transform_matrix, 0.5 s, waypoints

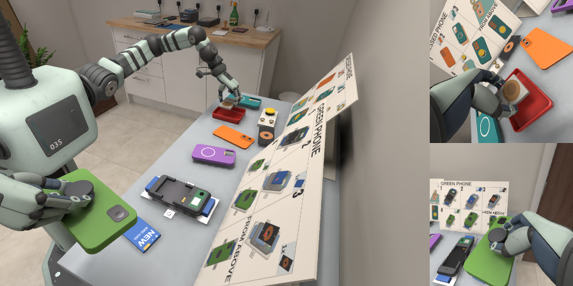R 434 -197 225, 21 73 -65, 96 -27 1, 11, tips 12 23 103, 12 57 105, 5 38 52, -9 36 47. L 470 458 67, 1 0 -100, -100 6 -1, 47, tips 13 -9 104, 20 -69 106, 6 -69 105, -9 -35 47. Base. Camera 692 -327 497, -26 74 -62, 94 35 3
right matrix: 0.172 0.963 0.209 0.434 0.628 -0.270 0.730 -0.197 0.759 0.006 -0.651 0.225; gripper: 0.011; thumb: 0.012 0.023 0.103; index: 0.012 0.057 0.105; middle: 0.005 0.038 0.052; ring: -0.009 0.036 0.047
left matrix: -0.060 -0.998 0.013 0.470 -0.998 0.060 -0.001 0.458 0.000 -0.013 -1.000 0.067; gripper: 0.047; thumb: 0.013 -0.009 0.104; index: 0.020 -0.069 0.106; middle: 0.006 -0.069 0.105; ring: -0.009 -0.035 0.047
base: 0.000 0.000 0.000

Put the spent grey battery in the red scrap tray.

right matrix: 0.172 0.963 0.209 0.434 0.627 -0.270 0.731 -0.197 0.760 0.006 -0.650 0.225; gripper: 0.000; thumb: 0.013 0.041 0.098; index: 0.017 0.034 0.096; ring: -0.009 0.037 0.047
left matrix: -0.051 -0.999 0.017 0.475 -0.999 0.051 -0.007 0.454 0.006 -0.017 -1.000 0.019; gripper: 0.032; thumb: 0.014 -0.023 0.103; index: 0.020 -0.061 0.105; middle: 0.005 -0.062 0.104
